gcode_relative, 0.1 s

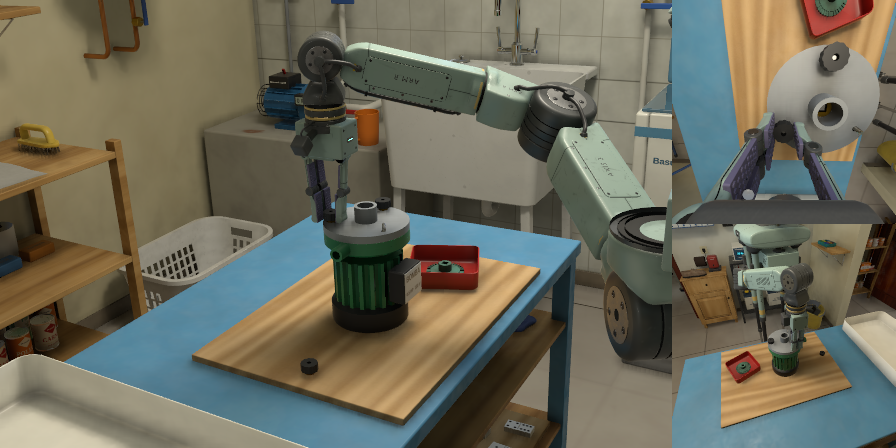R 746 -182 206, 0 0 -100, -100 10 0, 24. Base. Camera 170 943 676, 42 -83 -37, -90 -43 -6

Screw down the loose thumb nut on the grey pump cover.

G91 G1 X0.0 Y0.0 Z0.0 A0.0 B0.0 C-12.8 S18.9
